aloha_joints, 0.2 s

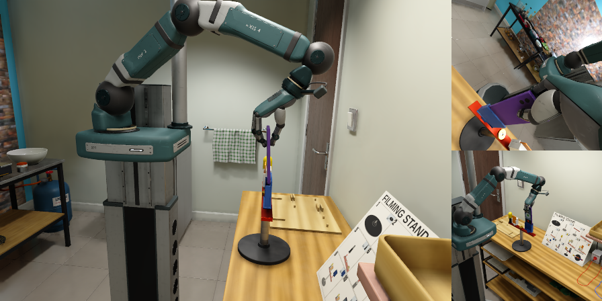R joints -78 43 71 102 161, 162 481 377, -20 3 -98, 6 -100 -4, 3, tips 15 38 124, 23 56 125, 7 55 126. Torso joints 836. Base. Camera 909 456 511, -97 -12 -21, -12 99 2
[-1.368, 0.756, 1.239, 1.775, 2.805, 0.03, 0.015, 0.038, 0.124, 0.023, 0.056, 0.125, 0.007, 0.055, 0.126, 0.836, 0.000, 0.000, 0.000]

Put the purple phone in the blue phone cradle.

[-1.368, 0.768, 1.238, 1.762, 2.805, 0.00, 0.015, 0.053, 0.118, 0.022, 0.049, 0.122, 0.006, 0.047, 0.122, 0.836, 0.000, 0.000, 0.000]
